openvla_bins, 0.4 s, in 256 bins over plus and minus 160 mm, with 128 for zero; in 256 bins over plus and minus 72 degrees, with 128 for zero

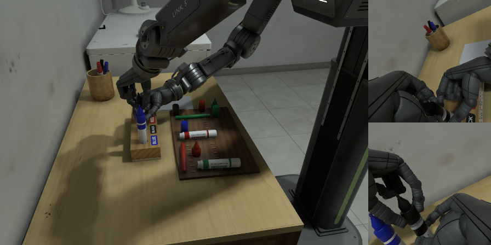R -109 -14 707, -21 78 -60, -97 -11 20, 7, tips 16 26 104, 16 53 105, 6 37 53, -9 36 47, -18 35 43. L -111 -47 678, 3 84 54, 82 29 -49, 15, tips 13 -25 104, 20 -53 105, 5 -52 105, -8 -34 52, -17 -33 48. Base. Camera 1195, -1 -84 -54

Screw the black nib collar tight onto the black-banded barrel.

128 128 128 128 128 128 0 128 128 128 128 128 128 128 128 128 128 128 128 128 128 128 128 128 128 124 175 166 0 128 128 128 128 128 128 128 128 128 128 128 126 128 128 126 128 128 128
